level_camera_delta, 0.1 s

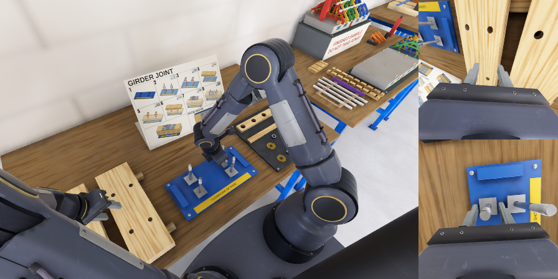R 70 741 527, 31 93 22, 59 0 -81, 47. L -278 664 275, 28 90 34, -76 42 -50, 42. Base. Camera 760, 3 76 65, 100 -3 0

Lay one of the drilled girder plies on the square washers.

R500478500500500500500 L500500500
